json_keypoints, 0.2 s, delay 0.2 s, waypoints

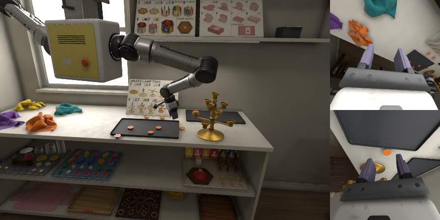R 290 -385 115, 15 -22 -96, 82 57 0, 52. L 290 460 382, 0 0 -100, 60 -80 0, 52. Base. Camera -802 -692 570, 89 30 -35, 32 -95 1
{"right": {"points": [272.3, -359.3, 231.0, 260.2, -405.8, 115.3, 319.6, -365.0, 115.1]}, "left": {"points": [289.2, 459.3, 501.6, 311.4, 430.8, 381.5, 267.7, 488.5, 381.6]}, "base": [0.0, 0.0, 0.000]}

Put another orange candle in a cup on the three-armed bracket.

{"right": {"points": [261.3, -266.9, 182.9, 235.6, -307.2, 67.1, 304.5, -286.0, 66.8]}, "left": {"points": [289.5, 459.6, 501.8, 311.8, 431.0, 381.8, 268.1, 488.7, 381.8]}, "base": [-0.3, 0.3, 0.000]}
